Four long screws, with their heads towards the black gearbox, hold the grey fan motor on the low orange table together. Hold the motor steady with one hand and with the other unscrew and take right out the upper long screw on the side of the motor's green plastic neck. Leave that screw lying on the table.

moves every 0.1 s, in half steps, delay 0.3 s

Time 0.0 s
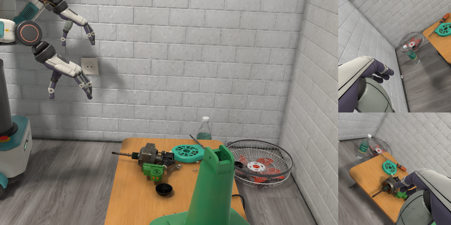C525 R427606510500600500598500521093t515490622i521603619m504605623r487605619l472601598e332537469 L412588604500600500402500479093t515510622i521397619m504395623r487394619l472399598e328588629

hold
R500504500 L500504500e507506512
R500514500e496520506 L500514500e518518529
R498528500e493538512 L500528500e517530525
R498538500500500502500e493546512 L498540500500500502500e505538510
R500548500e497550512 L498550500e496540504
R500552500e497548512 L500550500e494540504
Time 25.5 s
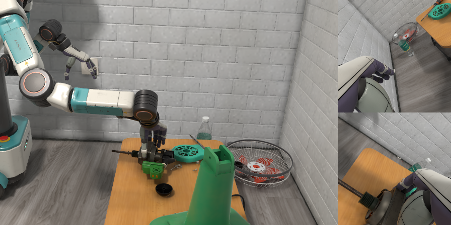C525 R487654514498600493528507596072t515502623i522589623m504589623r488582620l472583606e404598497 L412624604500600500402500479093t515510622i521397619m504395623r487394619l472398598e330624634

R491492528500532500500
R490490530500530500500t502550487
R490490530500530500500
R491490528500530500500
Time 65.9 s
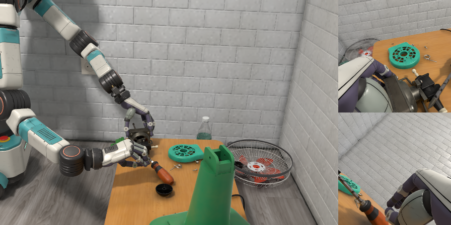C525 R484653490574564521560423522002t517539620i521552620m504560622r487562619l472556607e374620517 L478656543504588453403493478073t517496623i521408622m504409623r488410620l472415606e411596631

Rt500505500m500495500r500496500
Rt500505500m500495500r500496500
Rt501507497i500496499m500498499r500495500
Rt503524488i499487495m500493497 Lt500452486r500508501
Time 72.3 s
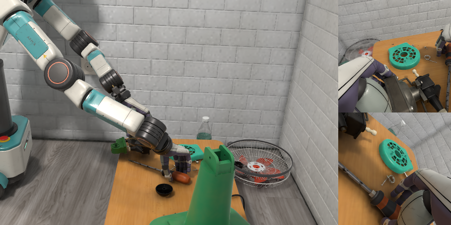C525 R511668496518598489555500584036t516521622i521576623m504566624r487564620l472569608e424590507 L478656543504588453403493478072t515496623i521408622m504408623r488409620l472415606e411596631

Ri500494500l500496500
Ri500494500l500495500
Ri500494500l500495500
Ri500494499l500495499
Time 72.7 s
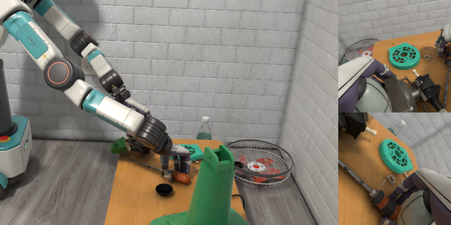C525 R511668496518598489555500584033t515520622i521569623m504567623r487564620l472562608e424590507 L478656543504588453403493478072t515496623i521408622m504408623r488409620l472415606e411596631

Ri500494499l500495499
Rt500504500i499500500r500498500l500501500
Rt502522494i499492498m500495498r501496499l500506501
Rt504538485i499483494m500490496r501494498
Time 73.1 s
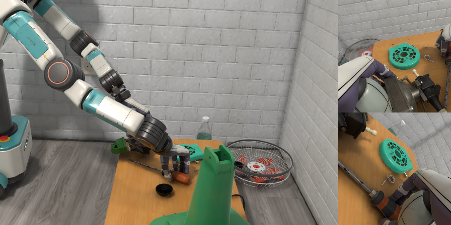C525 R511668496518598489555500584030t515520622i521563623m504566623r487564620l472557607e424590507 L478656543504588453403493478072t515496623i521408622m504408623r488409620l472415606e411596631

Rt506546477i499474491m501486495r501492497
Rt504542479i499473490m501486495
Rt504542478i499471488m501485494l501498500
Rt503542478i499471489
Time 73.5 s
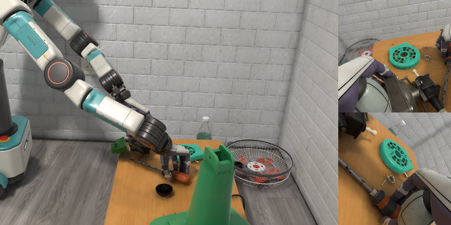C525 R511668496518598489555500584024t517525621i521563623m504565622r488563620l472561608e424590507 L478656543504588453403493478072t515496623i521408622m504408623r488409620l472415606e411596631

hold
hold
R500496498
R500492498
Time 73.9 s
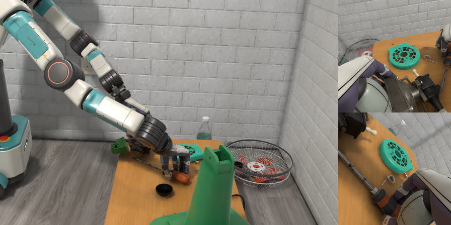C525 R511668496518598489555500584023t517525621i520562623m504564623r488562619l473560608e424590507 L478656543504588453403493478072t515496623i521408622m504408623r488409620l472415606e411596631

R500488496498502498500
R500484496496504496500
R500480496496504496500
R500476496498504496500t502543477i498472489r501494498
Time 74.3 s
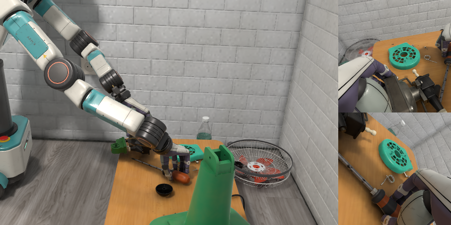C525 R511667495518598489555500584023t517525622i521562623m504564622r488562619l473559608e422591506 L478656543504588453403493478072t515496623i521408622m504408623r488409620l472415606e411596631

R500476496498504496500
R500480496498504496500
R500488498498502496500
R500492498
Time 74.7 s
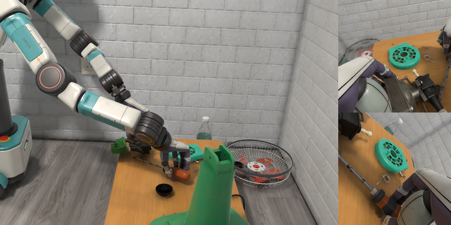C525 R511664495520597486557500582023t517525622i522562623m504564623r488562619l473559608e417594504 L478656543504588453403493478072t515496623i521408622m504408623r488409620l472415606e411596631

hold
R500496500
hold
hold
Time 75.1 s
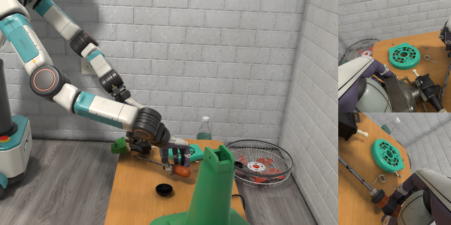C525 R511661494523596484559500581023t517525622i522562623m504564623r488563619l473559608e414595502 L478656543504588453403493478072t515496623i521408622m504408623r488409620l472415606e411596631

R498496494498504500500
R495494484498508498500 Lt501453486r500508501
R490490467496516498500
R484488457494522498500
R478486455496526498500 Lr500507501
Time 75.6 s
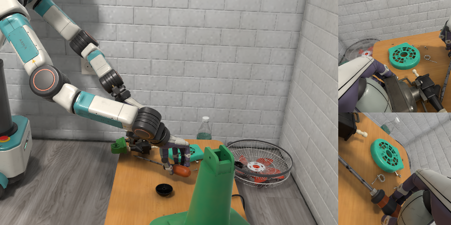C525 R511660493523596483560500580023t517525622i522562623m504564623r488563619l473559608e413596501 L478656543504588453403493478072t515496623i521408622m504408623r488409620l472415606e411596631

R472488456500528498500
R466488456500530500500t501543477r500494498
R464488458502530502500 Lr499505500
R464486458502532500500
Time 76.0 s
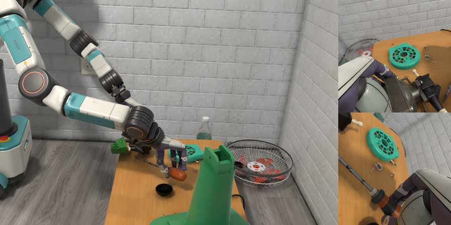C525 R507658483521595476573501568023t517525622i522562623m504564623r488563619l473559608e404597495 L478656543504588453403493478072t515496623i521408622m504408623r488409620l472415606e411596631

R462488460502532502500
R464488462502530502500 Lr500507500
R468490468502530500500
R471494478504532500500
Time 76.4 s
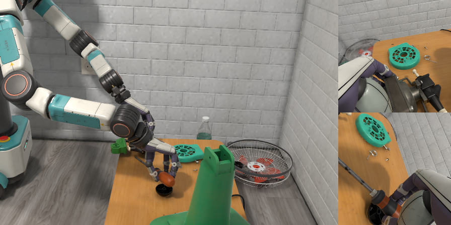C525 R500656475515595474586501551023t515525621i522562623m504565623r487564619l473559608e396597491 L478656543504588453403493478072t515495623i521408622m504408623r488409620l472415606e411596631

R473496487504532500500
R475496489502532500500
R476496491502532500500
R476498491504530500500
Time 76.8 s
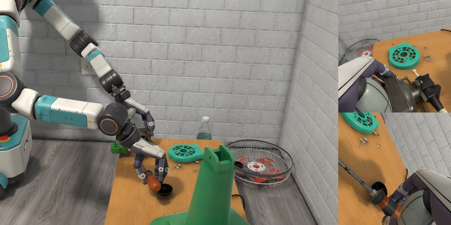C525 R493654468508596473596500530023t515525621i522562623m504565623r487564619l473559608e388598488 L478656543504588453403493478072t515495623i521408622m504408623r488409620l472415606e411596631

R475496489504530500500
R475496489502532500500
R474496491502532500500
R474498491504532502500
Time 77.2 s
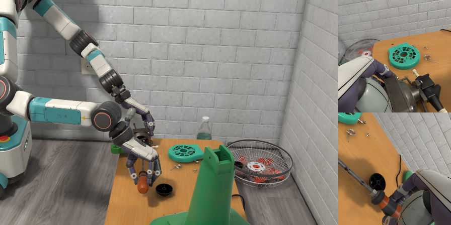C525 R487654465502597474600500506023t515525621i522562623m504565623r487564619l473559608e382602490 L478656543504588453403493478072t515495623i521408622m504408623r488409620l472415606e411596631

R475496489504530500500
R476496491502530500500
R476498493502532500500
R480498495500532500500
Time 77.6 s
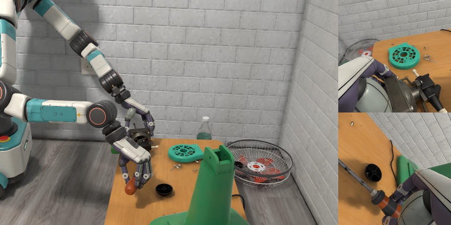C525 R481653463495597477598500481023t515525621i522562623m504565623r487564619l473559608e379606494 L478656543504588453403493478072t515495623i521408622m504408623r488409620l472415606e411596631

R482500497500530500500
R482500497500530500500
R480500497500532502500t504543477m500485493
R482500497500532502500
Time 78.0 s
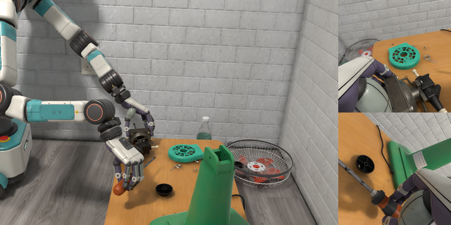C525 R476653461491598480591500458023t515525621i522562623m504565623r487564619l473559608e378609498 L478656543504588453403493478072t515495623i521408622m504408623r488409620l472415606e411596631

R482500497500530500500
R480500497500530500500
R480500497500532500500
R482500499500532500500
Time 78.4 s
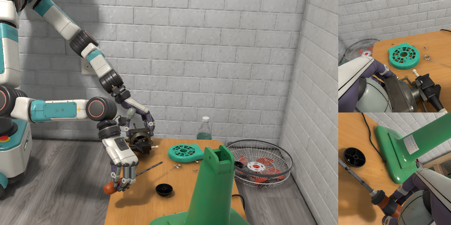C525 R471654461485597484576501435023t515525621i522562623m503565623r487564619l473559608e379613504 L478656543504588453403493478072t515495623i521408622m504408623r488409620l472415606e411596631

R482500497500530500500
R480500497500530500500
R482500497500532502500
R482500497500532502500
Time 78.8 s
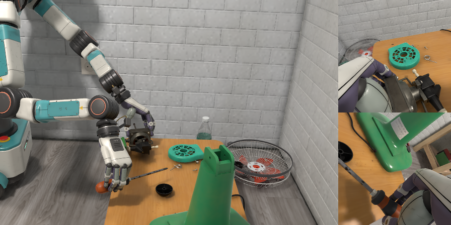C525 R467654460482598488558500419023t515525621i522562623m503565623r487564619l473559608e382615509 L478656543504588453403493478072t515495623i521408622m504408623r488409620l472415606e411596631

R482506497500530500500
R484512497500530500500
R486516499498530502500
R488518499498530502500
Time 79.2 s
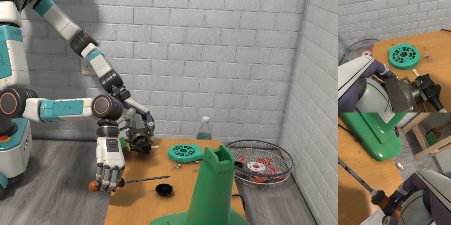C525 R463654460479597492540501408023t515525621i522562623m503565623r487564619l473559608e384616512 L478656543504588453403493478072t515495623i521408622m504408623r488409620l472415606e411596631

R488520499500528502500
R492514500500520502500
R494508500500512502500
hold
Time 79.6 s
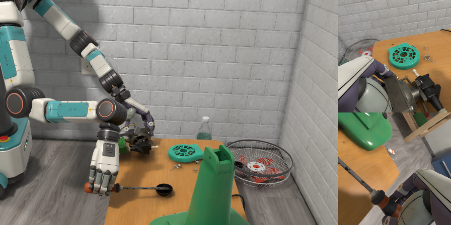C525 R460658459477597496517500402023t515525621i522562623m503565623r487564619l473559608e388617515 L478656543504588453403493478072t515495623i521408622m504408623r488409620l472415606e411596631

hold
hold
R498500498500500498500
R496506498
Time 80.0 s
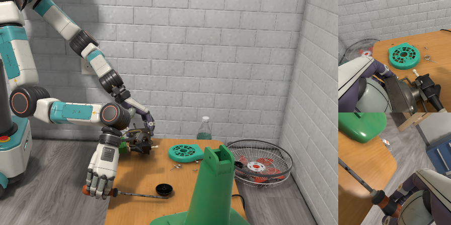C525 R458661459476597499507501400023t515525621i522562623m503565623r487564619l473559608e391616516 L478656543504588453403493478072t515495623i521408622m504408623r488409620l472415606e411596631

R494512500500502496500
R492518502498504494500
R492518502498504496500
R494518500500502498500
R496514498500502498500
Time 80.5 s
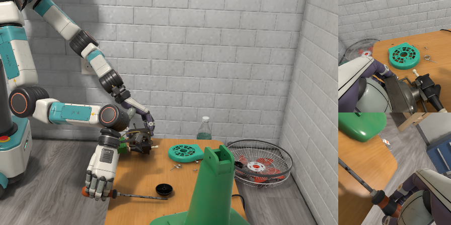C525 R457662459477597499506501400023t515525621i522562623m503565623r487564619l473559608e390617517 L478656543504588453403493478072t515495623i521408622m504408623r488409620l472415606e411596631

R498510500
R500504500
R500502500
hold
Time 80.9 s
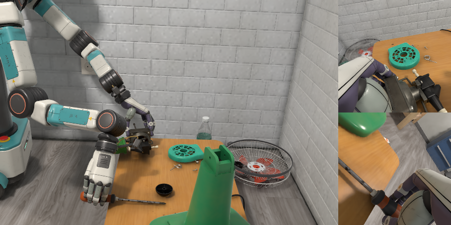C525 R456667459479598499504500400023t515525621i522562623m503565623r487564619l473559608e389618518 L478656543504588453403493478072t515495623i521408622m504408623r488409620l472415606e411596631

hold
Rt502534486i498479492m501488495r501495499
Rt500512497i499493498m501496499r500498500
R500500500t500499500i500501500m500501500r500501500
Rl500501500
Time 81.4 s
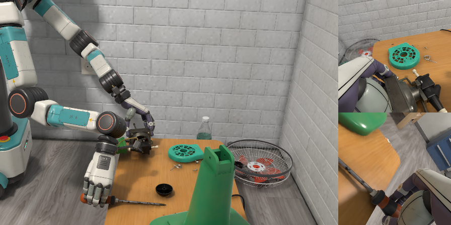C525 R456668459479598499504500400023t515525621i522562623m503565623r487564619l473559608e389618518 L478656543504588453403493478072t515495623i521408622m504408623r488409620l472415606e411596631

Rr500501500l500502500
Rt500500499i500501500m500501499r500501500
Rt500498499i500503500m500503499r500503500l500505500
Rt500496499i500509500m500507499r500507500l500510500
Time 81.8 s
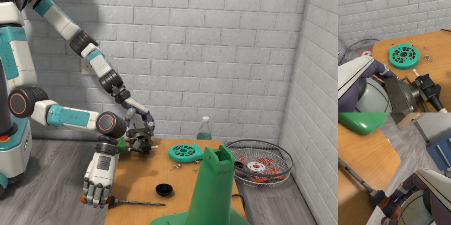C525 R456668459479598499504500400028t515522622i522564623m503567623r487565619l473559608e389618518 L478656543504588453403493478072t515495623i521408622m504408623r488409620l472415606e411596631

Rt499495500i500511500m500509500r500510500l499513500
Ri499510500m500508501r500509500l501510499
Rm501504501r500506500l500509499
Rt500500501l500506499
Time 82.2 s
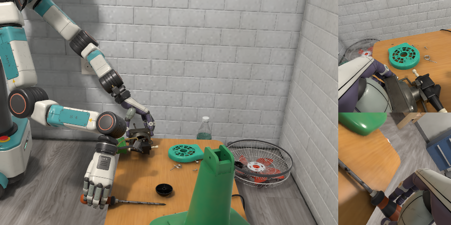C525 R456668459480598499504500400036t516519621i522570623m503571622r487570620l473567608e389618518 L478656543504588453403493478072t515495623i521408622m504408623r488409620l472415606e411596631

Rt500501501
hold
hold
hold
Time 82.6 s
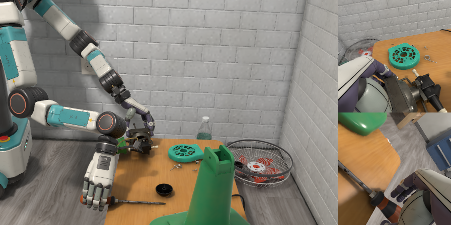C525 R456668459480598499504500400045t515517622i521577623m504577623r487577620l472578607e389618518 L478656543504588453403493478072t515495623i521408622m504408623r488409620l472415606e411596631

R498500502500500496500
R496500502500500492500
R492504504501500486500
R490508505499500482500
R492514506499500484500
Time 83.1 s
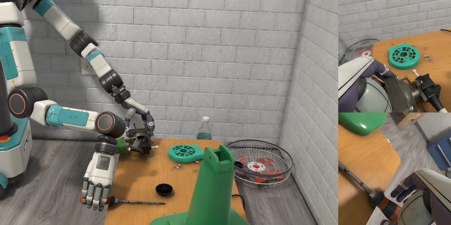C525 R456668459481598500504500400044t515518622i521577623m504577623r487577620l472579607e388618518 L478656543504588453403493478072t515495623i521408622m504408623r488409620l472415606e411596631

R494518504501500490500
R496522504
R498522502
R500520502
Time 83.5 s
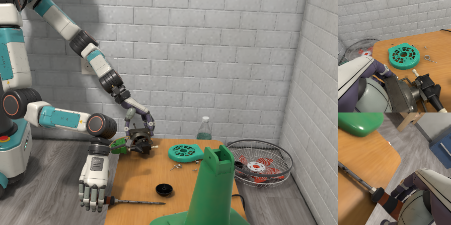C525 R455670460493600499504500400044t515518622i521577623m504577623r487577620l472579607e382620521 L478656543504588453403493478072t515495623i521408622m504408623r488409620l472415606e411596631

R498518502
R498518502
R500516502
R500512502
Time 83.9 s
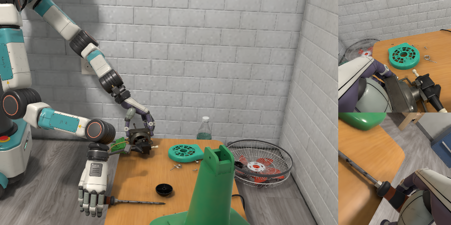C525 R454675461493600500504500400044t515518622i521577623m504577623r487577620l472579607e381621522 L478656543504588453403493478072t515495623i521408622m504408623r488409620l472415606e411596631

R500506502
hold
hold
hold
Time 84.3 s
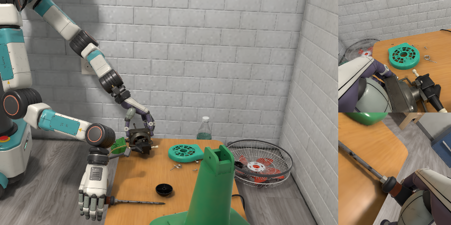C525 R454679461493600500504500400044t515518622i521577623m504577623r487577620l472579607e382621522 L478656543504588453403493478072t515495623i521408622m504408623r488409620l472415606e411596631

Rt498485500i501492501m500490501r500489500l500486501
Ri501487499m499487498r500485498l500483501
Ri501481497m500482494r500482495l500483500
Ri499481496m501482493r501482494l503484498
Ri499482494m501483491r502483493l505485496
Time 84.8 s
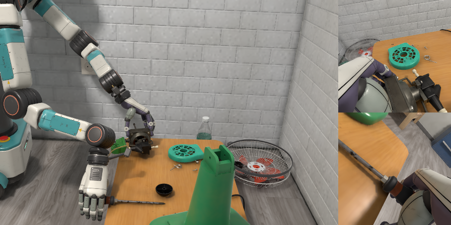C525 R454679461493600500504500400047t514511623i521573624m504572624r487572620l472572608e382621522 L478656543504588453403493478072t515495623i521408622m504408623r488409620l472415606e411596631

Ri499484493m501485491r502484491l506486496
Ri499490495m500486491r502485490l504491496
Ri499493495m501490493r502489492l503494497
Ri499495496
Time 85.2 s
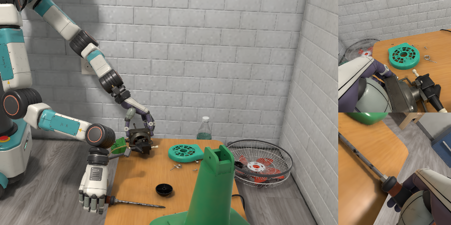C525 R454679461493600500504500400032t513503622i521550618m505550614r488549612l475551605e382621522 L478656543504588453403493478072t515495623i521408622m504408623r488409620l472415606e411596631

Ri499496496l502497498
Ri500496496m500499500l502498498
Rl502498498
Rl502498498
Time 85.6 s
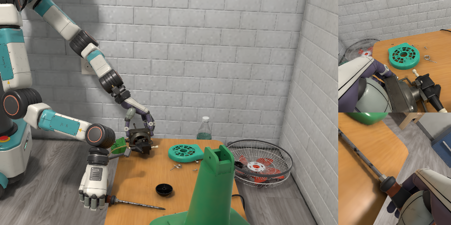C525 R454679461493600500504500400021t513503622i520540612m505538606r490537604l478543602e382621522 L478656543504588453403493478072t515495623i521408622m504408623r488409620l472415606e411596631

Ri500499499l502498497
Ri499498496m500495492r501494492l502497497
Ri499500498m500490488r501489487l503495495
Ri500500498m500491488r501490487l503494494
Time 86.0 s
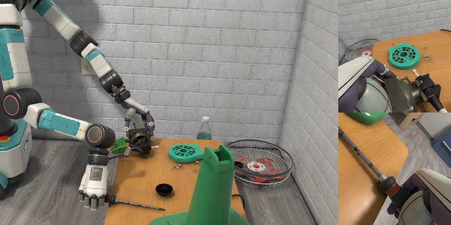C525 R454679461493600500504500400019t513503622i520537609m505537606r490535603l479540600e382621522 L478656543504588453403493478072t515495623i521408622m504408623r488409620l472415606e411596631

Ri500499497m500494490r501493489l504496495
Ri500498496m500498492r501495490l503497495
Rt499501499i500498496m500499493r501495488l503498496
Rt498502498i500498495m500498492r501494487l503498496
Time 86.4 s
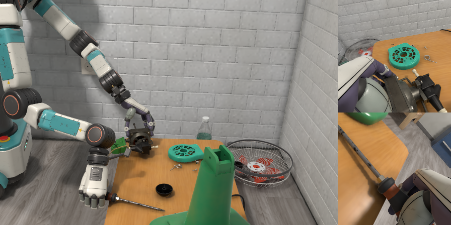C525 R454679461493600500504500400014t513503622i519536606m505528594r491526592l480534593e382621522 L478656543504588453403493478072t515495623i521408622m504408623r488409620l472415606e411596631

Rt496502498i500498495m500497490r501494485l503499496
Rt493503498i500498495m501497489r501494485l503499496
Rt491502500i500499495r501494485l503499495
hold
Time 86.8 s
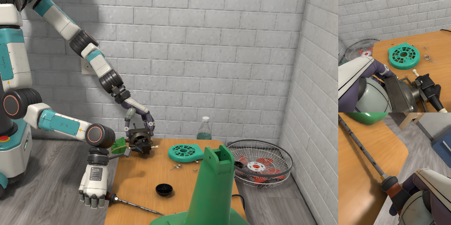C525 R454679461493600500504500400012t514503621i519533600m505528590r492525588l481531589e382621522 L478656543504588453403493478072t515495623i521408622m504408623r488409620l472415606e411596631

hold
R500494500500500498500
R498486500e490500493
R498472500500500498500
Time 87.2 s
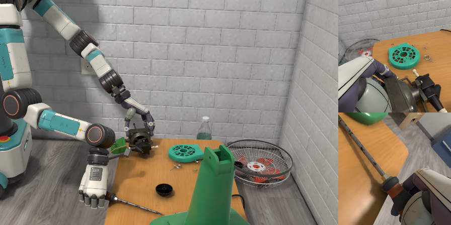C525 R454679461493600500504500400012t509503621i519531594m505528589r491524587l481530585e382621522 L478656543504588453403493478072t515495623i521408622m504408623r488409620l472415606e411596631

R500462500500498498500
R500458500502498496500t485503497i499499494m501498494r500497490l503499495
R500456500502498496500t483503496r500497490
R500456500500496496500t485502497i500499494r500497490l503499495
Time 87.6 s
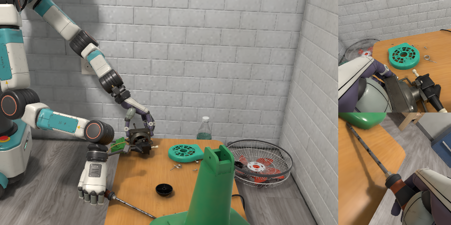C525 R454674461495600500504500400009t506505621i519531594m506526583r492521580l481529584e380621521 L478656543504588453403493478072t515495623i521408622m504408623r488409620l472415606e411596631

R502460500500494496500t489502497i500499494r501497490l503499495
R506470498500486496500t492502497i500500494l503500495
R512480499500478498500t495503498i500500494m500499497r500498495l502500495 L498502502500502500500
R516488499500472498500t500501500i500500494m500499497r500498495l502501495 L498502502500504500500
